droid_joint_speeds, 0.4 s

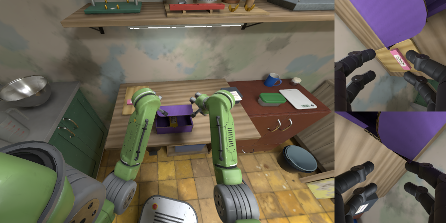R joints -15 -23 84 63 31 -98 -9, 605 -56 181, 65 19 -74, 39 75 53, 43, tips 18 -30 147, 18 29 146, -18 29 146, -18 -29 146. L joints -11 -34 81 88 22 -117 21, 534 188 202, 64 18 -74, -74 42 -53, 42, tips 18 29 146, 18 -29 147, -18 -30 146, -18 29 147. Torso joints 704. Base. Camera 108 17 686, 63 13 -77, 20 -98 0

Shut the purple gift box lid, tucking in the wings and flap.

[0.59, -0.02, -0.15, 0.01, 0.33, 0.41, -0.38, 0.65, 0.000, 0.000, 0.000, 0.000, 0.000, 0.000, 0.000, 0.000, 0.000, 0.000, 0.000, 0.000, -0.35, 0.66, 0.21, -0.72, 0.54, -1.01, 1.67, 0.66, 0.000, 0.000, 0.000, 0.000, 0.000, 0.000, 0.000, 0.000, 0.000, 0.000, 0.000, 0.000, 0.018, 0.000, 0.000, 0.000]
